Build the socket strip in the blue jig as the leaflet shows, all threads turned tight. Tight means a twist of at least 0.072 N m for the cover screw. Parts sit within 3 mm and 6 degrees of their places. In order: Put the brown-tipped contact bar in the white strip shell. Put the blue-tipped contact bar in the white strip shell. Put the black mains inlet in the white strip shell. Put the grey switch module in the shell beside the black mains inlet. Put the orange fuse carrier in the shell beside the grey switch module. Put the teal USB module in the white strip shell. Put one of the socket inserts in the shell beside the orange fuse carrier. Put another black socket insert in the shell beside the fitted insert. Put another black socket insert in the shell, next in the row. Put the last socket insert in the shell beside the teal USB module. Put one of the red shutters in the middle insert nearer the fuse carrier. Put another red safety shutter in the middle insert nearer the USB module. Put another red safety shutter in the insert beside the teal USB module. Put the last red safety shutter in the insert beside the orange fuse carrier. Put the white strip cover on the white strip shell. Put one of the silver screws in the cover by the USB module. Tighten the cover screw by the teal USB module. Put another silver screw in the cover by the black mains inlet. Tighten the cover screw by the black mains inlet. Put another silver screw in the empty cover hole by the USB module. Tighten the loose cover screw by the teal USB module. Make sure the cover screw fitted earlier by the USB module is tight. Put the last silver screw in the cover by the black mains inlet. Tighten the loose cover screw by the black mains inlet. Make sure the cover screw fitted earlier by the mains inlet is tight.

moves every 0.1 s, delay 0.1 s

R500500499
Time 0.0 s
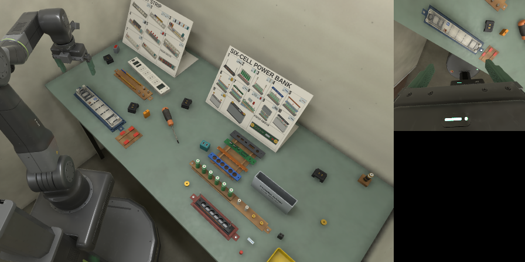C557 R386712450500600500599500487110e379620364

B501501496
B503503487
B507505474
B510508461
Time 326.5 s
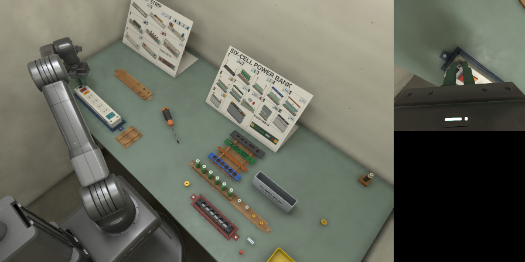C557 R362773488500600500600500497013e385672409

R500500499500443500500
R501499499500443500500
R501499499500444500500
R500499499500444500500
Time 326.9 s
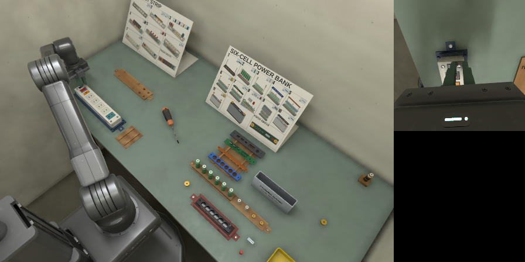C557 R362773489500600500561500579013e385672409

R500499499500443500500
R500499499500443500500
R501499499501443500500
R501499499501443500500
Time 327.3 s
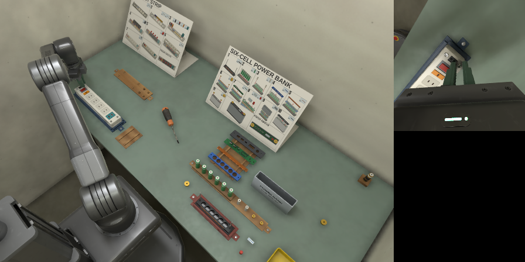C557 R362773488500600500493500600013e385672409

R500499499500443500500
R500499499500443500500
R500499499500443500500
R501499499500443500487
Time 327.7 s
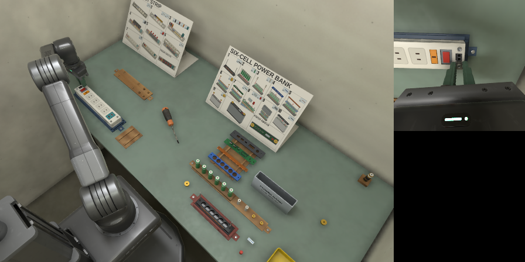C557 R362773488500600500415500552013e385672409

R501499499500443500500
R501499499501447500500
R500499499501467500500
R500499499500492500500
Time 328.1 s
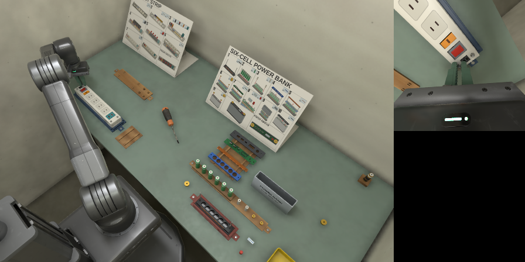C557 R362773488500600500403500478008e385672409

R500499499500521500500
R500499499500544500500
R500499499500555500500
R500499499500557500500
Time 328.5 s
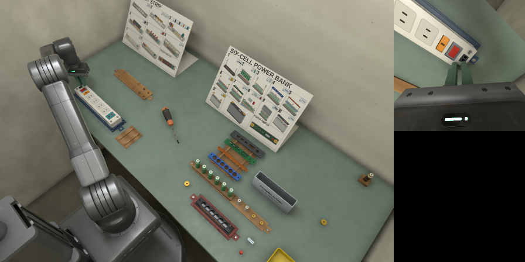C557 R362773488500600500400500506008e385672409

R501499499500557500500
R501499500500557500500
R500499500500557500500
R500499499500557500500
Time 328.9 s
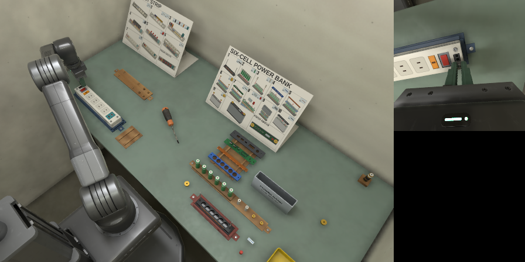C557 R362773488500600500438500578008e385672409

R500499499501556500500
R500499499501556500500
R500499499500557500500
R500499499500557501500
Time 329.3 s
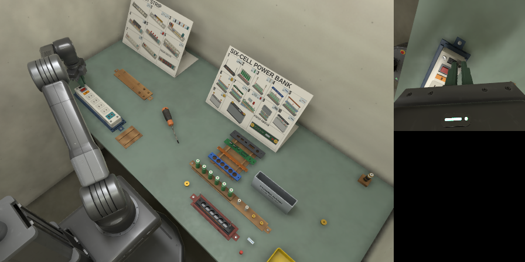C557 R362774488500600500516500599008e385672409

R500499499500557501500
R500499499500557500500
R500499499500557500500
R500499500500557500500
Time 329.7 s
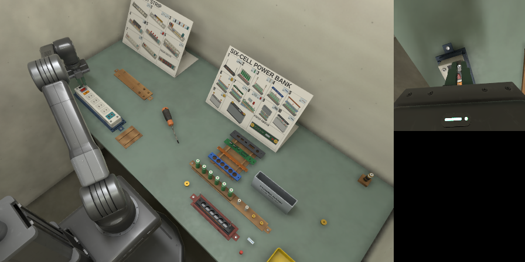C557 R362774488500600500584500554008e385672409

R500499500500557501500
R500499500501557501500
R500499500501557500500
R501499500500557500500
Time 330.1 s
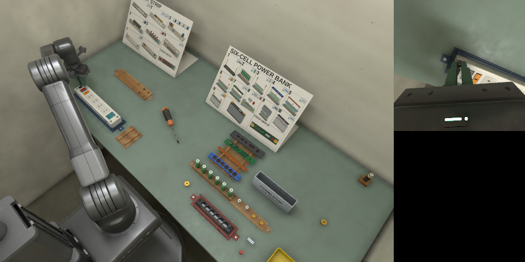C557 R362774488500600500593500463008e385672409

R501499499500557500500
R501499499501556500500
R501499499501556500500
R501499499500557500500
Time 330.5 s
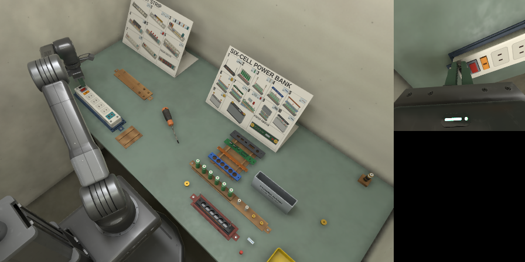C557 R362774488500600500536500407008e385672409

R501499499500557500500
R501499499500557500510
R501499499500557500505
R500499499500553500500
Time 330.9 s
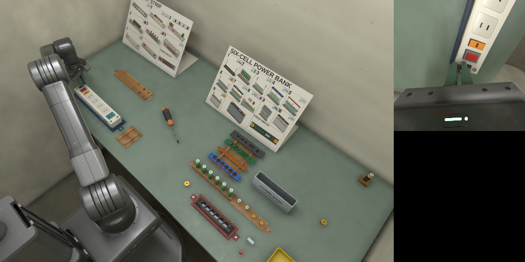C557 R362774488500600500464500407008e385672409

R500499499500534500500
hold
hold
hold
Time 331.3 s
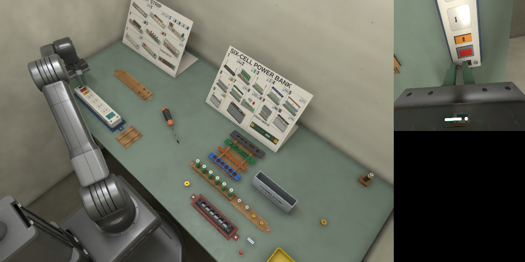C557 R362774488500600500423500436013e385672409

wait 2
R501499499501477500500
R501499499501454500500
R500499499500444500500
R500499499500443500500
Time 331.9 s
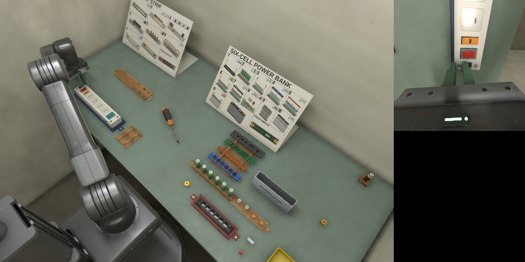C557 R362774488500600501439500421013e385672409

R501499499500443500500
R501499499500443500500
R500499499500443500500
R500499499500443500500
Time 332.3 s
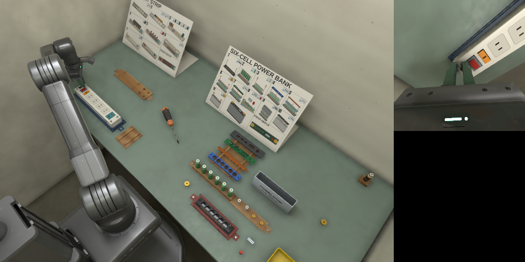C557 R362773488500600500528500404013e385672409

R500499499500443500500
R501499499500443500500
R501499499500444500500
R501499499500444500500
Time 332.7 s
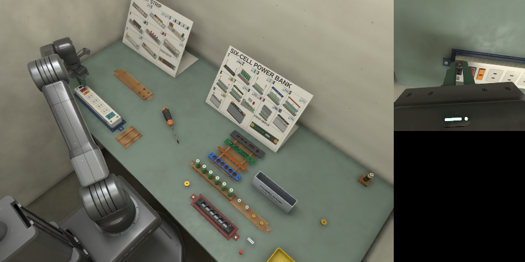C557 R362773488500600500590500457013e385672409

R500499499500443500500
R500499499500443499500
R500499499501443500500
R500499499500443500500
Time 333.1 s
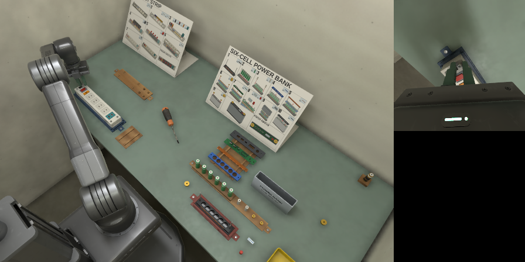C557 R362773488500600500596500528013e385672409

R501499499500443500500
R500500499500443500500
R501499499500443500500
R501499499501443500500
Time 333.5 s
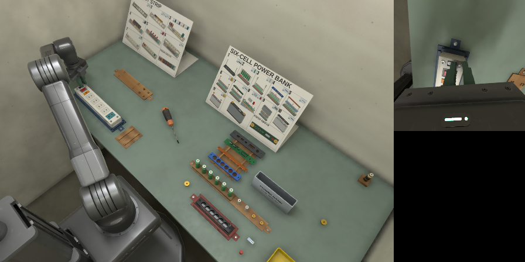C557 R362773488500600500543500590013e385672409

R500499499501444500500
R500499499500444500500
R500499499500443500500
R501499499500443500487
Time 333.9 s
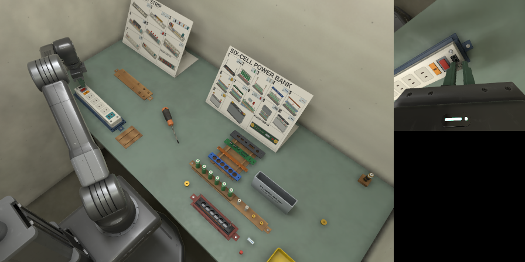C557 R362773488500600500453500588013e385672409

R501499499500443500500
R500499499500447500500
R500499499501466500500
R500499499501491500500
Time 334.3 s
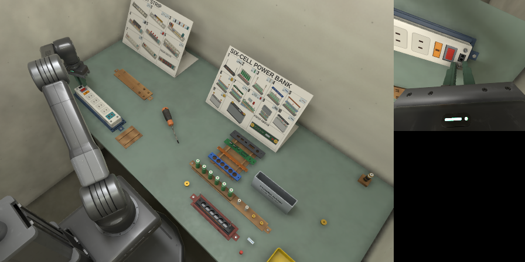C557 R362773488500600500403500526013e385672409

R501499499500521500500
R501499499500545500500
R501499499500555500500
R500499499500557500500
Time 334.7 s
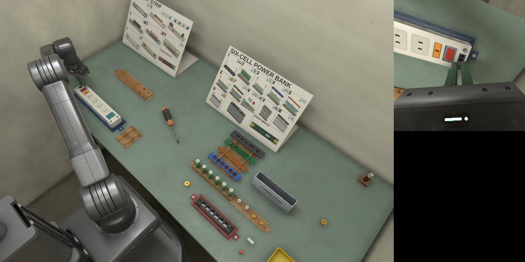C557 R362773488500600500411500546008e385672409

R500499499500557500500
R500499499500557500500
R501499499500557500500
R501499499500557500500
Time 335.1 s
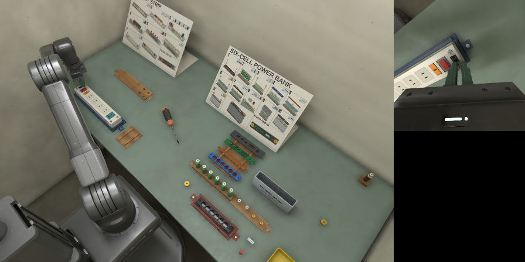C557 R362773488500600500475500597008e385672409

R501499499500557500500
R500499499500556500500
R500499499500556500500
R500499499500557500500
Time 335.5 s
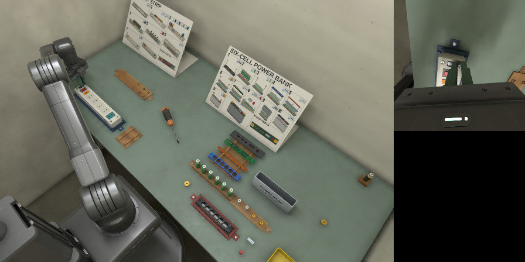C557 R362773488500600500555500584008e385672409

R500499499501557500500
R500499499501557500500
R500499499500557501500
R501499499500557501500
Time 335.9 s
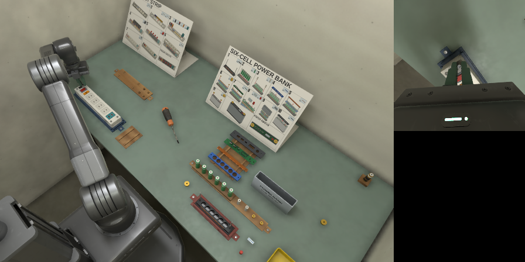C557 R362773488501600500599499515008e385672409

R501499499500557500500
R501499499500557500500
R500499499500557500500
R500499499500557500500
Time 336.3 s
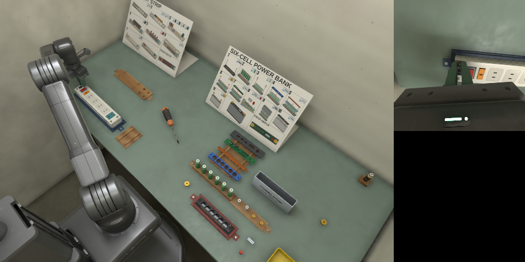C557 R362774488500600500577500436008e385672409

R500499499501556500500
R500499499501556500500
R500499499500557500500
R500499500500557501510
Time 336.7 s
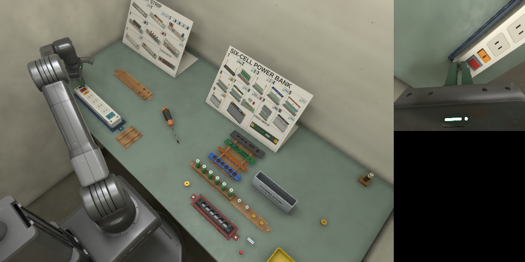C557 R362774488500600500505500400008e385672409

R501499500501557500505
R501499500501553500500
R500499499500534500500
hold
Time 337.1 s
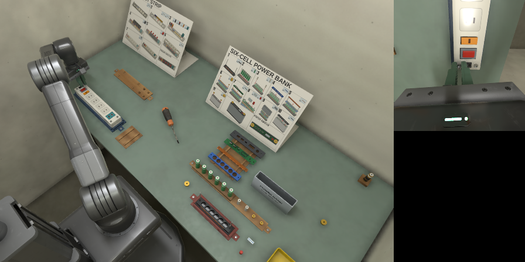C557 R362774488500600500430500428008e385672409

hold
hold
hold
hold
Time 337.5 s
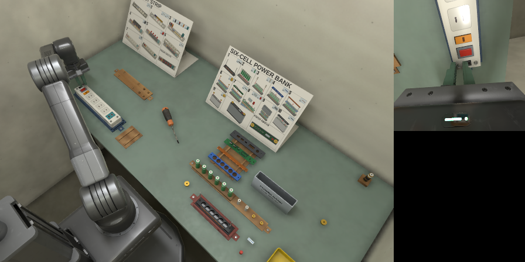C557 R362774488500600500423500436013e385672409

hold
R501499499500477500500
R501499499500454500500
R500499499500444500500
R500499499500443500500
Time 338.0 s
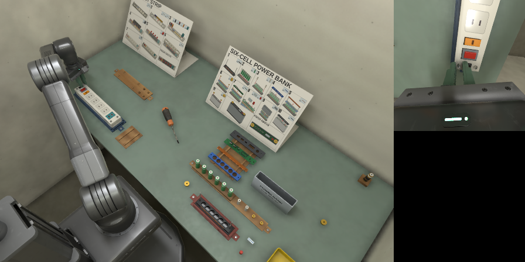C557 R362773488500600500456500410013e385672409

R500500499500443500500
R501499499500443500500
R501499499500443500500
R501499499500443500500
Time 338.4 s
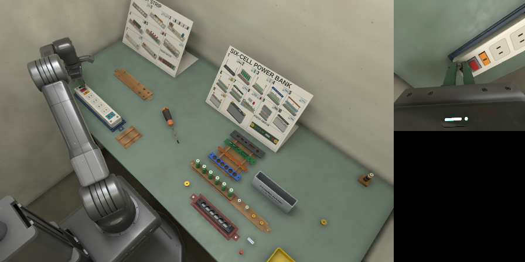C557 R362773488500600500538500408013e385672409

R500499499500444500500
R500499499500444500500
R500499499500443500500
R500499499500443500500
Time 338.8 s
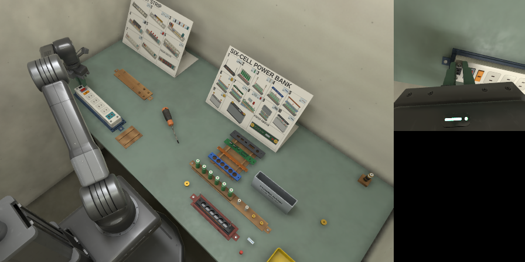C557 R362773488500600500594500466013e385672409

R501499500500443500500
R501499499500443500500
R500499499500443500500
R500499499500443500500
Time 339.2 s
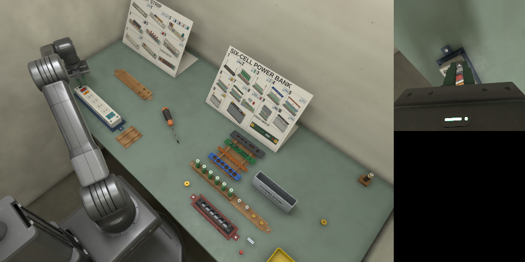C557 R362773488500600500593500538013e385672409

R500500499500443499500
R501500499500443499500
R500499499500443500500
R501498499500444500500
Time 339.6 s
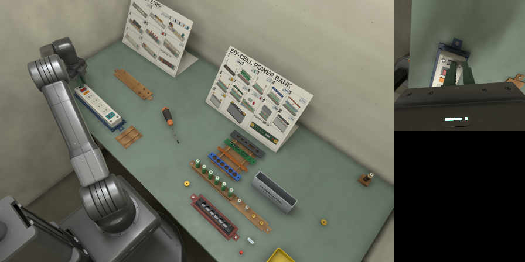C557 R362774488500600500534500594013e385672409

R501499499500444500500
R500499499500443500500
R500499499500443500500
R500499499500443500487
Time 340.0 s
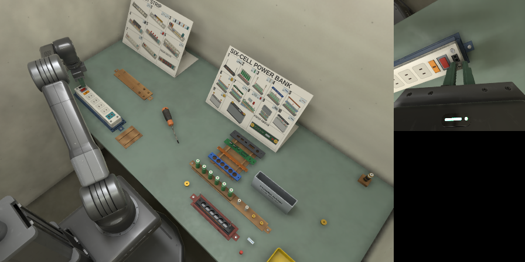C557 R362773488500600500444500583013e385672409

R500499499500443501500
R500499499500447501500
R501499500501467500500
R500499500501491500500
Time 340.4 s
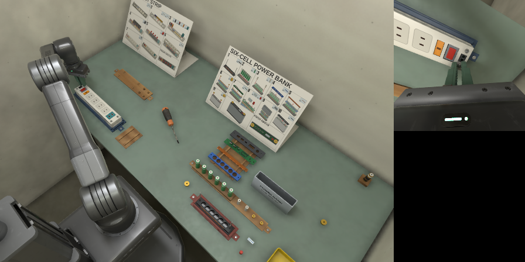C557 R362773488500600500402500520008e385672409

R500499500500521500500
R500499500500545500500
R500499499500556500500
R500499499501557500500
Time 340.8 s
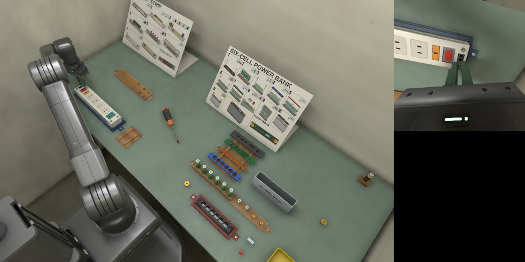C557 R362773488500600500416500555008e385672409

R501500499501557500500
R501500499500557500500
R501500499500557501500
R501500499500557501500
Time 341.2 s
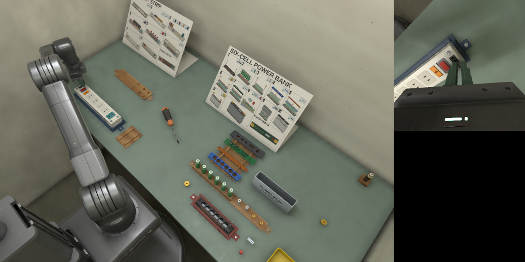C557 R362773488500600500485500599008e385672409

R501500499500557500500
R500500499499557500500
R500500499499557500500
R500500499500557500500
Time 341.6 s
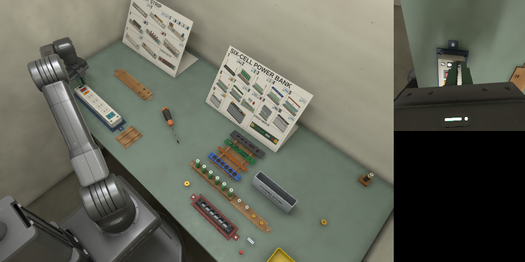C557 R362773489500600500563500577008e385672409

R500500499500557500500
R500500499500557500500
R500500499500557500500
R500500499501557501500
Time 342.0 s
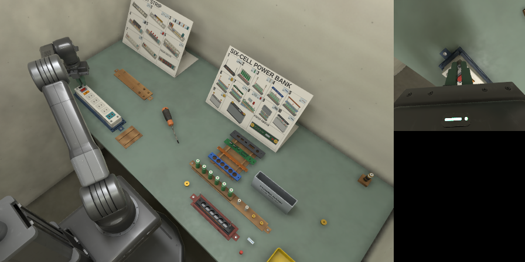C557 R362773489500600500599500515008e385673409

R500500499501557501500
R500500499500556500500
R500500499500556500500
R500500499500557501500
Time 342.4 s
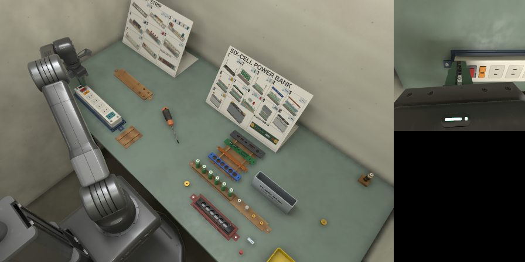C557 R362773489501600500570500429008e385672409

R500500499500557501500
R500500499500557500500
R500500499500557500500
R500500499501557500510
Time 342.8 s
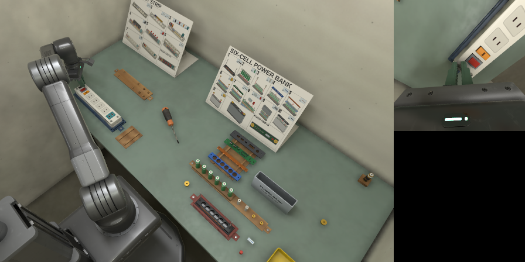C557 R362774488500600500494500400008e385672409

R500499499501557500505
R500499499500553500500
R500499500500533501500
R500500500500512501500
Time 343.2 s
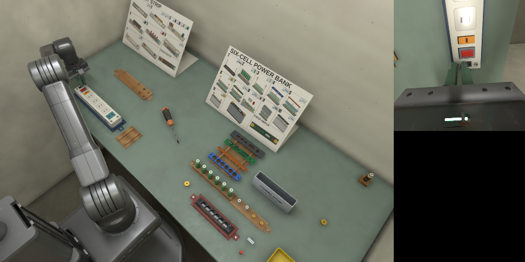C557 R362774488500600500430500428008e385672409

R501499499500502500500
hold
hold
R500499499
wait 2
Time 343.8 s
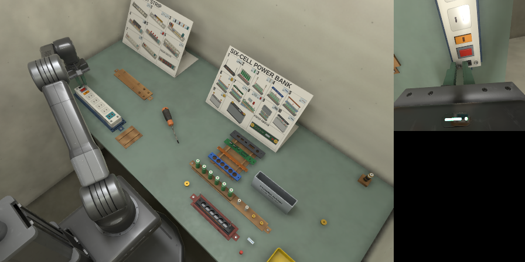C557 R362774488500600500423500436013e385672409

R500499499501478500500
R500499499501455500500
R500499499500446500500
R501499499500446500500
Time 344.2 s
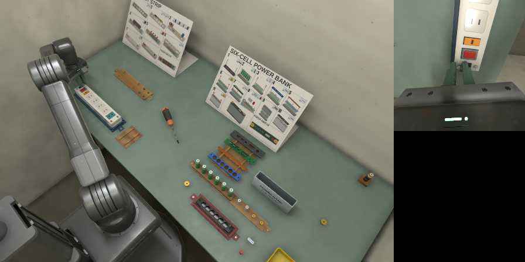C557 R362773488500600501455501411013e385672409

R501499499500445500500
R501499499500445500500
R500499499500445500500
R500499499500446500500
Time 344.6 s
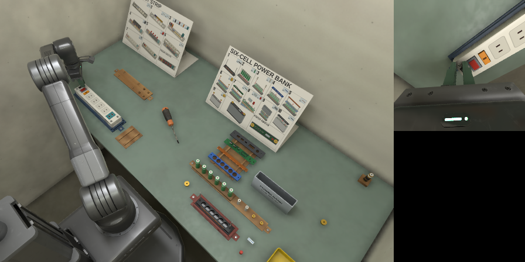C557 R362773488500600500533500406013e385672409

R500499499500446500500
R500499499500445500500
R501499499500445500500
R501499499500445500500
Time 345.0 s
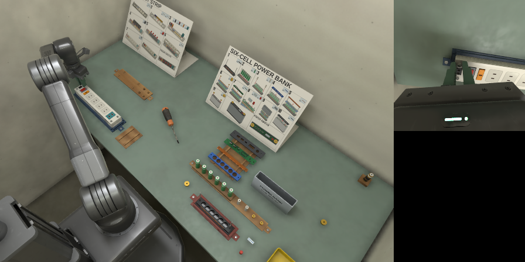C557 R362773488500600500591500459013e385672409

R501499499500445500500
R500499499500446500500
R500499499501446500500
R500499499501445500500
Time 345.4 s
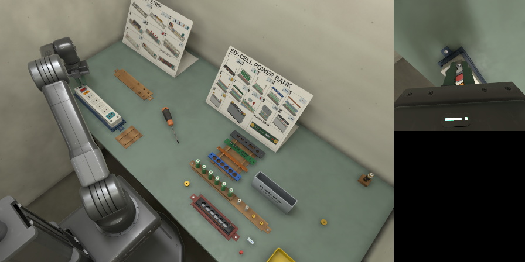C557 R362773488500600500593500537013e385672409

R500499499500445499500
R500499499500446499500
R501499499500446500500
R501499499500445500500
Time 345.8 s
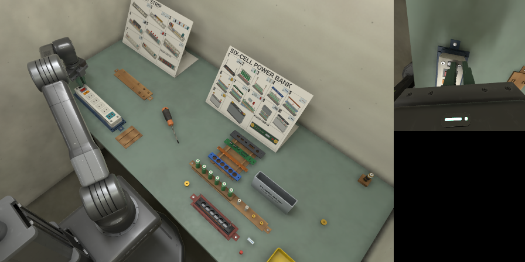C557 R362773488500600500538500593013e385672409

R501499499500445500500
R500499499500445500500
R500499499500445500500
R500499499500449500500
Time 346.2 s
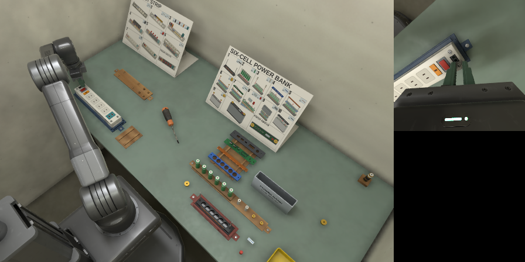C557 R362773488500600500459500591013e385672409

R500500499500468500500
R501499500501488500500
hold
R501499499500500500487
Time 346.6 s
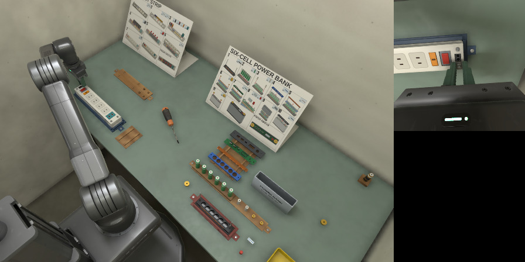C557 R362773488500600500427500569013e385672409

hold
hold
R500499499
hold
